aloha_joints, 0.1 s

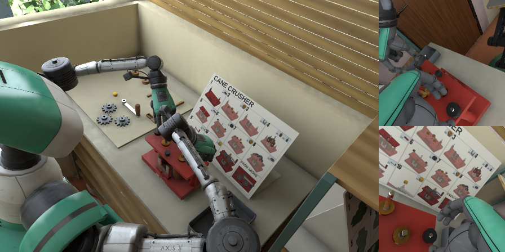R joints 122 57 -98 126 67 -90 89, 492 -178 166, -1 0 -100, 93 -36 0, 44, tips 15 17 124, 23 76 126, 6 77 126, -10 40 66, -21 39 59. L joints 103 29 -80 77 123 -86 -66, 514 28 165, -1 0 -100, 45 89 0, 44, tips 15 -17 124, 23 -77 126, 7 -76 125, -10 -40 66, -21 -39 59. Torso joints 180. Base. Camera 9 -489 846, 59 44 -68, 66 -74 9
[1.799, 0.498, -1.400, 1.343, 2.147, -1.503, -1.154, 0.46, 0.015, -0.017, 0.124, 0.023, -0.077, 0.126, 0.007, -0.076, 0.125, -0.010, -0.040, 0.066, -0.021, -0.039, 0.059, 2.136, 0.988, -1.718, 2.199, 1.176, -1.577, 1.556, 0.46, 0.015, 0.017, 0.124, 0.023, 0.076, 0.126, 0.006, 0.077, 0.126, -0.010, 0.040, 0.066, -0.021, 0.039, 0.059, 0.180, 0.000, 0.000, 0.000]

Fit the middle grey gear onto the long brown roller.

[1.809, 0.561, -1.410, 1.436, 2.117, -1.397, -0.989, 0.46, 0.015, -0.017, 0.124, 0.023, -0.077, 0.126, 0.007, -0.077, 0.126, -0.010, -0.040, 0.066, -0.021, -0.039, 0.059, 2.134, 1.048, -1.709, 2.219, 1.177, -1.479, 1.398, 0.46, 0.015, 0.016, 0.124, 0.023, 0.076, 0.126, 0.006, 0.077, 0.126, -0.010, 0.040, 0.066, -0.021, 0.039, 0.059, 0.180, 0.000, 0.000, 0.001]
